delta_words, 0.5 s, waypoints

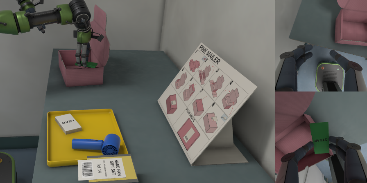R -193 467 1260, 1 100 -2, -14 -2 -99, 39, tips 0 -29 145, 12 28 147, -12 28 147. L -450 411 1534, 47 87 17, 35 0 -94, 45, tips 0 32 146, 12 -31 147, -12 -30 147. Base. Camera 584, 4 43 90, 100 -9 0

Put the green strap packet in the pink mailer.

R left 72 up 5 away 150 tipaway 1 ccw 28 tipleft 1 close 15t500508498i500494499m500493499 L away 1 close 1t500500500i500500500m500500500 B500500500
